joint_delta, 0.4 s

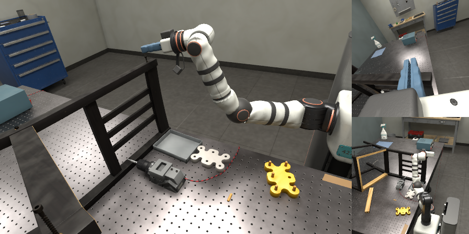R joints 101 52 61 -31 -78 7, 255 -701 376, 16 -97 -20, -99 -16 -5, 3. Torso joints 509. Camera 876 -182 627, -68 -47 -56, -51 86 -10

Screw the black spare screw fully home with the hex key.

R630413144054560804497
